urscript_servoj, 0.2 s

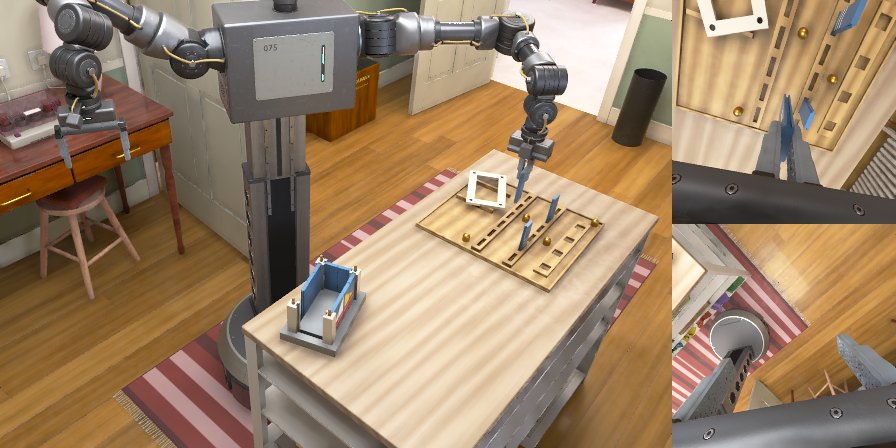R joints -2 127 2 123 -68 31 130, 345 -506 445, 0 0 -100, 0 -100 0, 110. L joints 102 79 -112 97 -80 1 53, 399 592 236, 0 1 -100, 81 59 1, 8. Torso joints 913. Base. Camera 1573 -401 1141, -75 28 -61, 32 95 3
servoj([-0.0330, 2.2230, 0.0422, 2.1410, -1.1804, 0.5364, 2.2754]) # right
rq_move(0) # right
servoj([1.7889, 1.3807, -1.9560, 1.6854, -1.3948, 0.0145, 0.9335]) # left
rq_move(236) # left
set_torso([0.913])
set_base([0.000, 0.000, 0.0000])

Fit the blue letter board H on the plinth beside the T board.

servoj([-0.0339, 2.2215, 0.0413, 2.1402, -1.1801, 0.5350, 2.2743]) # right
servoj([1.7757, 1.3265, -1.9462, 1.7815, -1.3884, 0.0054, 1.1075]) # left
rq_move(254) # left
set_base([0.000, 0.000, -0.0002])
